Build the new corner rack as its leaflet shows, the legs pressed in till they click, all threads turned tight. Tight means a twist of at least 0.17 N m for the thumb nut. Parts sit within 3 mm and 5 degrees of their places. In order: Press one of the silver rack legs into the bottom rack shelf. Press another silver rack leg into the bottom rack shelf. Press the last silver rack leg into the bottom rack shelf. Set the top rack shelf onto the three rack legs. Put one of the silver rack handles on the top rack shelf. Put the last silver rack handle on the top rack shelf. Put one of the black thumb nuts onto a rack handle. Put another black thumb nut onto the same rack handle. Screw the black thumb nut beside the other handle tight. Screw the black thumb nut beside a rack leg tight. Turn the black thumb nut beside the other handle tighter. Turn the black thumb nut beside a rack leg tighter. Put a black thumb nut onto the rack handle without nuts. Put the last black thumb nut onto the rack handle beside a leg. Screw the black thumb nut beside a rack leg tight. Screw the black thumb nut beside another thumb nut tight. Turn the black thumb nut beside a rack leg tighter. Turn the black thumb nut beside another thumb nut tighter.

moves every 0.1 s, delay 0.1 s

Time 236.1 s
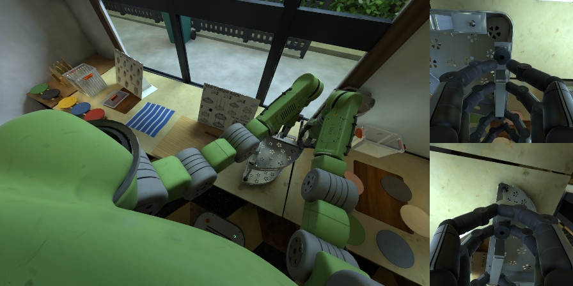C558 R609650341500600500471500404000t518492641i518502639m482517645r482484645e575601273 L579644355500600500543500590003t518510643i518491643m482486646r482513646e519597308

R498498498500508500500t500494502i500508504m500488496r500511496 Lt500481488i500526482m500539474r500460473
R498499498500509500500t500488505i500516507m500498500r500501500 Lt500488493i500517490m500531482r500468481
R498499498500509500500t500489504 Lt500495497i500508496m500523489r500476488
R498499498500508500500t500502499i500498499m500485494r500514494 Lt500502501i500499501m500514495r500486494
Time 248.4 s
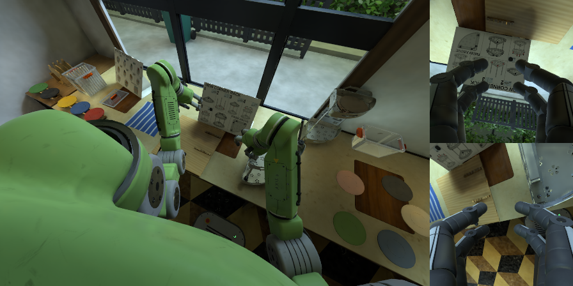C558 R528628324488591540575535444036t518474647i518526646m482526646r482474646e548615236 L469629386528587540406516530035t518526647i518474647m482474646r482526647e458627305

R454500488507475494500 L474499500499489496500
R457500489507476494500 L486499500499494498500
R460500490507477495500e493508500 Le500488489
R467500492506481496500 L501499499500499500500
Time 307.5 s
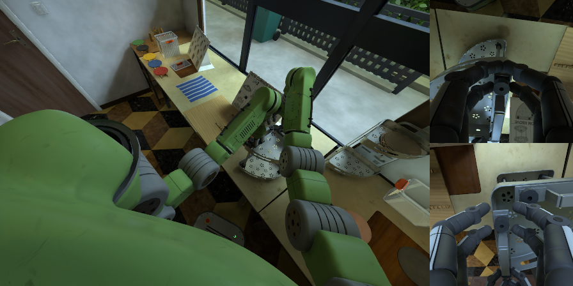C558 R577644367500600500568500427028t518478646i518522647m482523646r482477646e563600293 L542647342500600499453501589000t518508643i518496642m482484646r482518646e489603291

R493505502501447500500e497501501 L499499507500555500500t500507503m500504499r500495499e503497506
R494500500500458500500t500504500i500495500r500504500 L500499505501543500500i500491503m500504499r500495499e502497504
R497499499500479500500t500504500i500495500m500501500r500504500 L500499502501522500500t500506501i500492502m500501499r500499499e501500502
Rt500504500i500496500r500504500 Lt500507501i500491502m500497500r500502500
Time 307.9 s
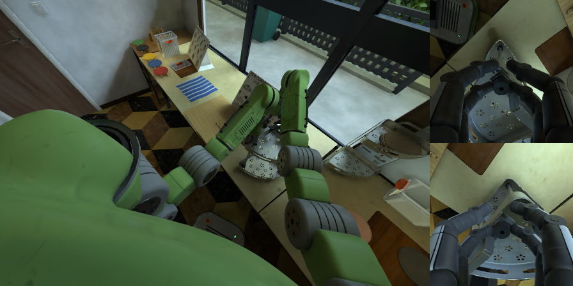C558 R574647368500600500599500486020t518482646i518518647m482520647r482481646e562600293 L542647345499600500520500598012t518515646i518487645m482482647r482519647e489603292

R500499498t500504500r500505500 L500499498500500500500t500507501i500492502m500495500r500504500
R502498498500513500500t500501500i500497499m500495499r500503499 L500499496500486500500i500494501m500495500
R505499497500534500500t500504497i500492496m500488496r500509496 L499499493500464500500m500497500
R507499495500549500500t500509496i500485493m500481493r500516493 L500500491500450500500
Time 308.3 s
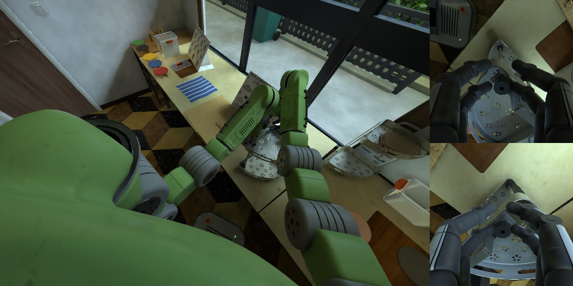C558 R575647368500600500596500473012t518486646i518514646m482520647r482483647e562600293 L542647344499600500507500600027t518522647i518478647m482478647r482522647e489605291

R507499493500553500500t500510495i500484493m500479492r500518492 L502500491500446500500e501508499
R506499492500553500500t500507497i500489495e504505500 L503500491500446500500e502503499
R504498491500553500500t500502499i500497499m500484494r500514494 L505499492500445500500e503500499
R502498490500553500500t500495502i500507503m500495499r500504499e500504499 L506498494500445500500t500495500i500505500m500505500r500494500e504499500
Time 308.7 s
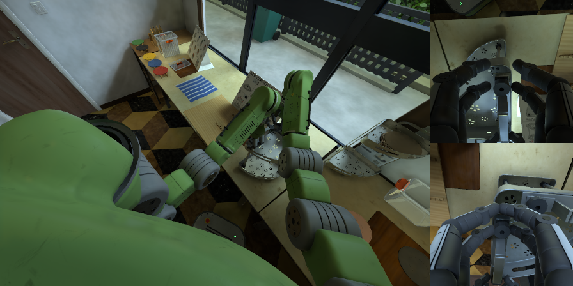C558 R578646366500600500549500413000t518492643i518504642m482518646r482484646e564603291 L543646341500600500433500574029t518522647i518477647m482477647r482523647e489606290

R500499490500553500500t500494502i500508503m500496499r500503499e500507495 L507499495500445500500e505499502
R499499492500542500500t500494502i500508503m500497499r500503499e500505497 L506499496500457500500t500495500i500505500m500505500r500494500e504498502
R500500495500521500500t500494501i500509502m500499499r500500499e500503499 L502500497500478500500t500499499i500502499m500502499r500497498
R500499498500506500500t500492501i500511502m500503500r500497500e501499501 Lt500496498i500507497m500507497r500491496
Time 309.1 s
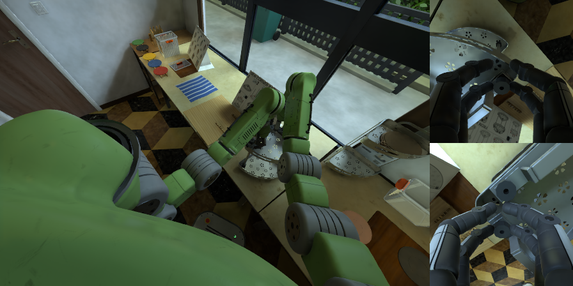C558 R578646363500600501484501401009t518486645i518511645m482519647r482482646e564606290 L545646340500600500401500514019t518517647i518482647m482481647r482520648e490605290

Rt500493501i500510501m500503500r500495500 Lt500491496i500513494m500514494r500484493
Rt500495501i500507501m500503500 Lt500489495i500516493m500519492r500480492
hold
Lt500496498i500506498m500518493
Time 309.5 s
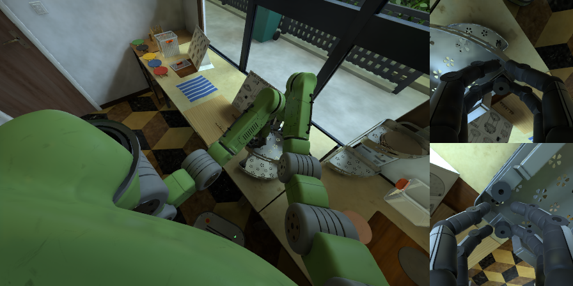C558 R578646363500600501482501402027t518478646i518521646m482522646r482478646e564606290 L545646340500600500401500512000t518508642i518495641m482482646r482517646e490606290

R499495500500488500500 L498499499500512500500t500504502i500495503m500509497r500490497
R499489503499466499500 L495499500500534500500t500508503i500489504m500503499r500496499
R498488506500451499500 L493499502500550500500t500507503i500490504r500496499
R496493506500447500500 L493499503500555500500t500500501i500499500m500510497r500489496e497495501
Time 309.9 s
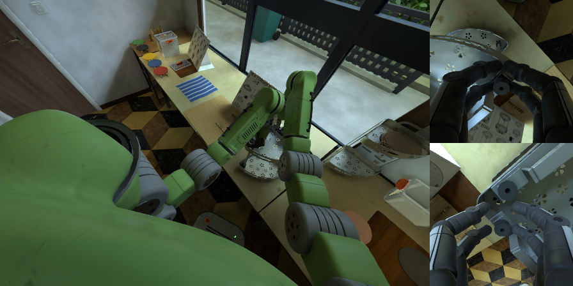C558 R578643364501600500515500401028t518478647i518522646m482523646r482477646e563601291 L544646340500600499410500544008t518513644i518489644m482482646r482518646e489603290

R495501505500447500500e499493505 L495499505500555500500t500492497i500511496m500517494r500481493e499498503
R494509504500446500500e498500504 L496499506500555500500t500491496i500513494m500519493r500480492e500497504
R493511503500446500500t500505500i500495500m500495500r500504500 L497499506500555500500i500510496m500518493e501499505
R493505502501446500500e498498501 L499498506500555500500i500504498e502499505
